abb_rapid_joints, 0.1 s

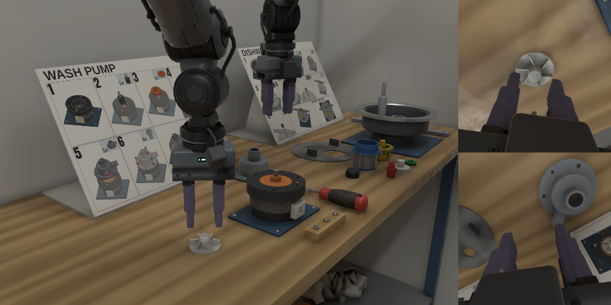R joints 104 21 -126 82 -61 17 -6, 562 -172 151, 0 0 -100, 39 92 0, 46. L joints 91 37 -121 103 -60 -6 108, 442 212 53, 0 0 -100, -72 -69 0, 34. Torso joints 583. Base. Camera -4 689 374, 61 -73 -31, -77 -64 0
T_ROB_R: MoveAbsJ [104.0,21.0,-126.1,81.9,-60.9,17.1,-6.0], vmax, fine, tool0;
T_ROB_R: g_MoveTo 45.6;
T_ROB_L: MoveAbsJ [90.9,36.9,-121.2,102.6,-60.0,-5.6,107.8], vmax, fine, tool0;
T_ROB_L: g_MoveTo 33.8;
Set_torso [583.0];
Set_base [0.0,0.0,0.0];

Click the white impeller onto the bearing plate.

T_ROB_R: MoveAbsJ [103.8,20.9,-126.2,81.8,-60.7,17.0,-6.0], vmax, fine, tool0;
T_ROB_L: MoveAbsJ [90.4,36.8,-121.2,102.4,-59.7,-6.0,107.8], vmax, fine, tool0;
Set_torso [585.3];
Set_base [-0.2,0.3,0.0];
